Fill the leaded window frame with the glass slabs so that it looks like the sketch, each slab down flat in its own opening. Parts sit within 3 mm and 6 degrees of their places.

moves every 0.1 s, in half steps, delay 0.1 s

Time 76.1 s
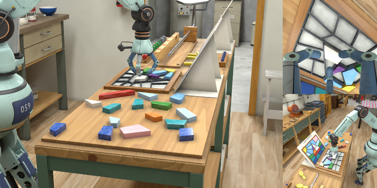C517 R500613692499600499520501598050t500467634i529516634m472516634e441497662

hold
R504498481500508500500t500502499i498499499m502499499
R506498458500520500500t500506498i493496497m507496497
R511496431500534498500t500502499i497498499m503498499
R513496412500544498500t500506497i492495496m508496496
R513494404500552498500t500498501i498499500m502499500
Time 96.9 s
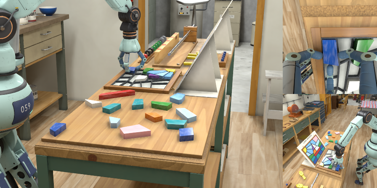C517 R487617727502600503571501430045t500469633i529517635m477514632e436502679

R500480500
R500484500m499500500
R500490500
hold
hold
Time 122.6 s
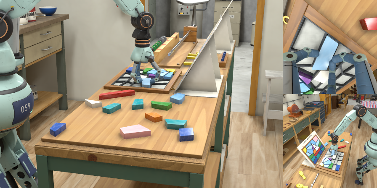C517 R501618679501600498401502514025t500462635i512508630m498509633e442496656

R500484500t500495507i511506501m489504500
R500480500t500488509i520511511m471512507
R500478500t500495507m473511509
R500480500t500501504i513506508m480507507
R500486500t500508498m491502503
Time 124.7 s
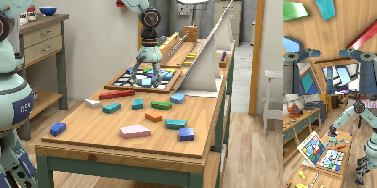C517 R509611644502600499451502587056t500464637i531518637m469518637e442493638

R514502426500568500500
R514502428500568500500
R515500430500566500500
R514500428500566500500
R516500427500566500500
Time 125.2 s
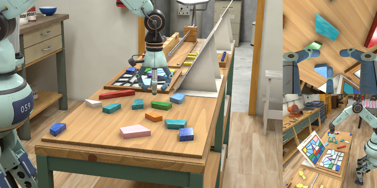C517 R513611624501600499514501599056t500464637i531518638m469518638e444496629

R514500428500566500500
R514500428500566500500
R514500428500566500500
R514502428500568500500
R516502426500568498500
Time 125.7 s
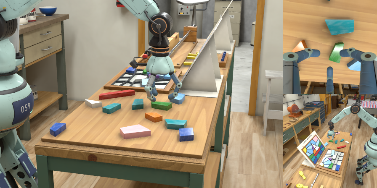C517 R516611604501600500570500571056t500464637i531518638m469518638e446501619

R517502421500568498500
R517502421500566500500
R516502417500566500500
R515502413500564500500
R516504415500560500500
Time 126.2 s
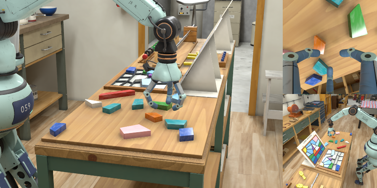C517 R521611581501600500599499515056t500464637i531518638m469518638e449509608

R516504426498550500500
R512504447498534500500
R506504468500518498500
R503504485
R501502496498502500500
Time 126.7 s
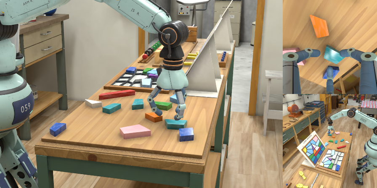C517 R523612569501600500599499487056t500464637i531518638m469518638e450517602

hold
R500500500500500500500
hold
hold
hold
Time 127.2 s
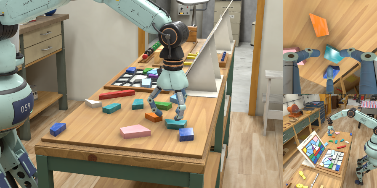C517 R523613568501600499599499487056t500464637i531518638m469518638e450517602

R500512500
R500524498500498500500
R500530498
R500528500
R500520502
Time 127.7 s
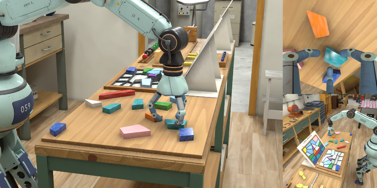C517 R523618568500600499599499488056t500464637i531518638m469518638e451521601

R500510500
R500504500
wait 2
Rt500506495i496497495m504498495
hold
Ri496498496m504498496
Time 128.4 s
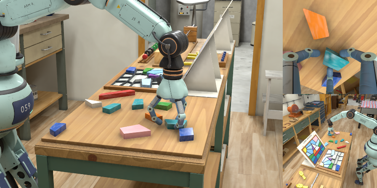C517 R524620568501600499599499488050t500467635i529517635m471517635e452521601

Rt500501499i496498499m504498499
Ri501501500m499500500
hold
Rt500498502i499500499m501500499
Rt500502501i493496497m507496497
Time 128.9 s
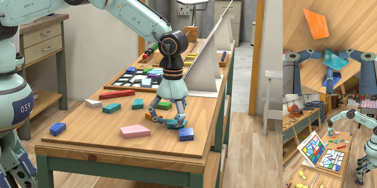C517 R523620568501600499599499488048t500469633i528516633m472516633e452521601

Rt500508497i487492493m513493493
Rt500512494i483491490m517491490
Rt500509495i484493491
Rt500507497
Rt500506497
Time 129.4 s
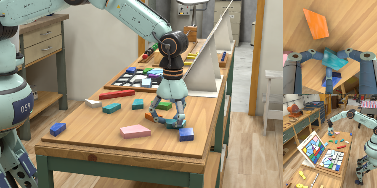C517 R524620568501600499599499488041t500474632i527513632m473512632e452521601

hold
Rt500506497
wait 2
R498478509i483494491
R492458522
R484450554500490498500m517495491
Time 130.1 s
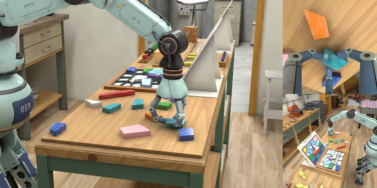C517 R523617570501600499599499488041t500474632i527513632m473512632e450517602

R478452584500478500500
R472458607500472502500
R468470618500468502500
R467476623500464500500
R466476625500462500500
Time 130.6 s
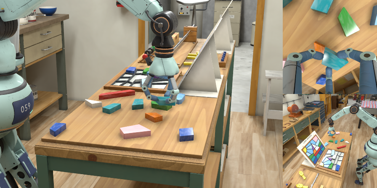C517 R516607595501600499599499511041t500474632i527513632m473512632e444498617

R465476623500462502500
R467478621502462502500
R467484623502460502500
R468488625502458502500m518496491
R468496625500458502500t500506498
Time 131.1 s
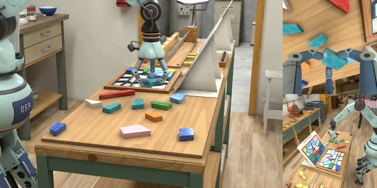C517 R507601629502600499589499546041t500474632i527513632m473512632e436487633

R467500623500458502500
R466506625502458502500
R467508623502458500500i483495491
R467512623502460500500
R465514623502460502500
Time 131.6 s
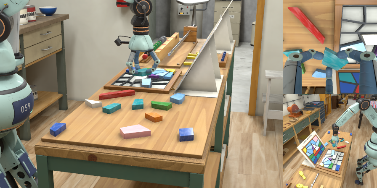C517 R498603663502600499563500577041t500474632i527513632m473513632e433485648

R465518621500462502500
R467518621500464500500
R468520618502466500500m518496491
R471522612502470500500
R474524595502476500500
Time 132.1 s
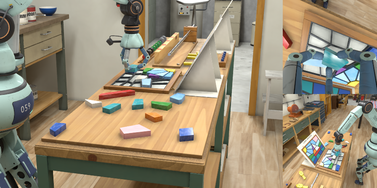C517 R489608696501600499534500594041t500474632i527513632m473513632e433489664

R480520575502482500500i482495491
R487516547502490502500
R493512524502496502500
R498508509i482495490m518497491
hold
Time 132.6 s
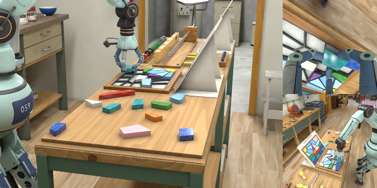C517 R484612711501600500523500597041t500474632i527513632m473513632e433493671

hold
hold
Rt500505497
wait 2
R500502500
R498506500
R498510498502500500500t500504498m519497491
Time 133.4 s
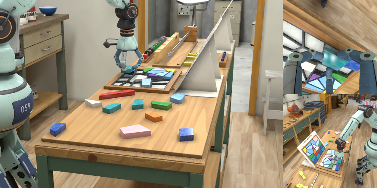C517 R485613711501600500523499597041t500474632i527513632m473513632e434494671

R500510498
R500510500i481495490
R500510500
R500510500
R500508500
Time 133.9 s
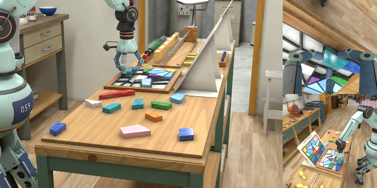C517 R484616711501600501523499597041t500474632i527513632m474513632e435495671

R500508500
R500508498
R500508498
R500506500
Rm519497490
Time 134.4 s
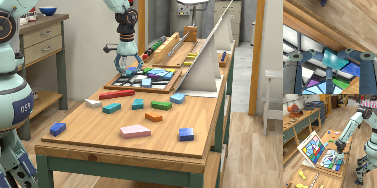C517 R484618711501600501523499597041t500474632i527513632m474513632e435496672

hold
hold
Rt500503499i487495493m513496494
R500498500t500501500i496499499m504499499
R500496500t500499500i501501500m499501500
R500494500t500496500i503502502m497502502
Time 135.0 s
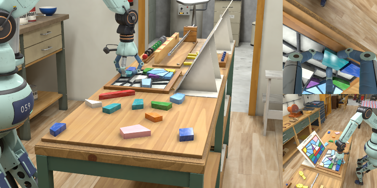C517 R484619711501600501523499597041t500474633i527513632m473513632e435496672

R500488500t500496500i504502503m496502503
R500482500
R500480500t500497501i500501500m500501500
R500480500t500497501i499501499m501501499
R500484500t500497501
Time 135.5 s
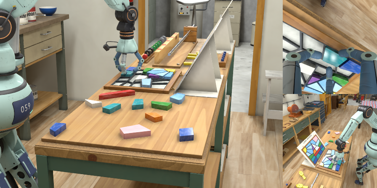C517 R484614711501600501523498597049t500469633i530515635m470515635e434494671

R500490500i499501500
hold
hold
hold
R508498480500502500500t500497504i503502504m497502504
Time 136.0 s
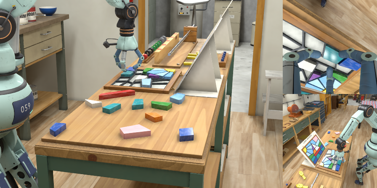C517 R484613711501600501523498597050t500467634i529516634m471516634e433493670

R520496455500504500500
R533492428500506500500
R543490410500508500500
R551488396500512500500
R554490389498512502500
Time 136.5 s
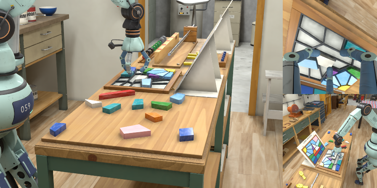C517 R494610691501600502529498596057t500464638i532518638m468518638e436491660

R557488387498514502500
R556490391498514500500
R557490389498514502500
R558490391498514502500
R562492390498514500500
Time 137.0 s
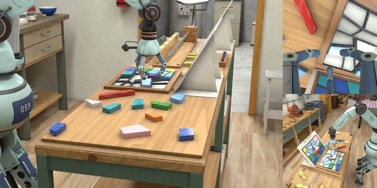C517 R509607660498600501542499591057t500464638i532518638m468518638e442494645

R566494393496514501500
R570500400496514501500
R571506415498512500500
R565516436500508500500
R555524459500506500500
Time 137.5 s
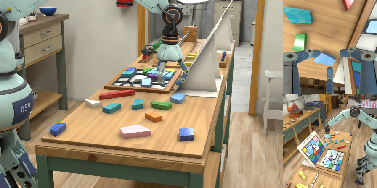C517 R527608636497600501551501586057t500464638i532518638m468518638e452507634

R534526477498504498500
R515520491
R505510497
R502506500
hold
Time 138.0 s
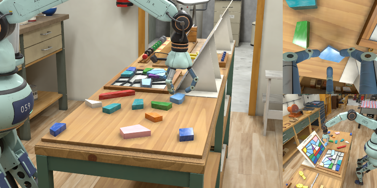C517 R532612632497600500553502585057t500464638i532518638m468518638e456514633

hold
hold
R500512500502502500500
R500526500
R500532500
R500530500
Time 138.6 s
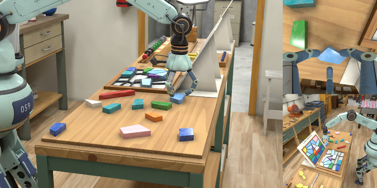C517 R532616632498600500554501584057t500464638i532518638m468518638e457516633

R500522500
R500510500
hold
hold
hold
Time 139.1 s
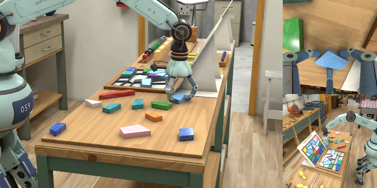C517 R533620632498600500554501584057t500464638i532518638m468518638e457518633

Rt500504496i495498495m505498495
Rt500505495
Rm504498496
Ri501500500m504498498
Ri501500500m499500500
Rt500502502i493496497m506496497
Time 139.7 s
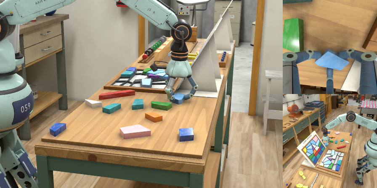C517 R533620632498600500554501584048t500468633i529516634m473516633e457518633

Rt500507500i486492493m513493494
Rt500512497i482490490m518490490
hold
Ri483492491m516491491
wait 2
R496478499500498500500i483493492
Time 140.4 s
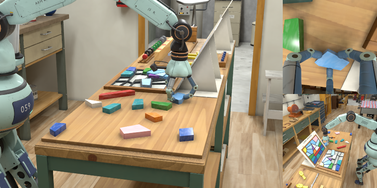C517 R533620632498600500554501584044t500470635i527514633m474515632e457518633

R489454496500494500500
R469442496500472500500
R449448502500448500500
R447458523502438500500
R458474545502436500500
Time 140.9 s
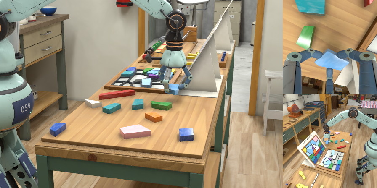C517 R525608633498600500529501596044t500470635i526514633m474514633e449503633

R473486560500436500500
R485490566500434500500
R492492565500434500500t500511495i484494492m516491492
R496492564500436498500
R498496562500438498500
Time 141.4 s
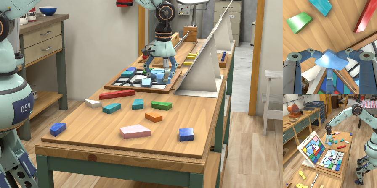C517 R519605649499600499468501595044t500470635i526514633m473514633e446498642

R498496564500436500500
R500498563500436500500
R503498565500434498500
R505500564500436498500
R505502566498436500500
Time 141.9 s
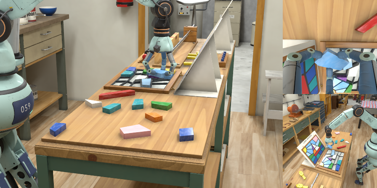C517 R519604666502600498419503559044t500470635i526514633m473514633e446499650

R508508570498436500500
R508512570500438500500
R511522565500442500500t500512494i484494492
R513530555500450500500
R509530535500468500500
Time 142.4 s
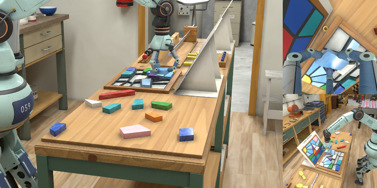C517 R522608685503600497400503505044t500471635i526514633m473515633e449508660

R503522516500486500500
R501510504500496500500
R500504500
hold
hold
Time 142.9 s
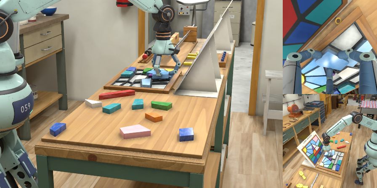C517 R523613688503600497400502494044t500471635i526514633m473515633e450510661

hold
R500502500502498498500
R500506500
R500508498502500498500
R500510498502500498500
R500510498
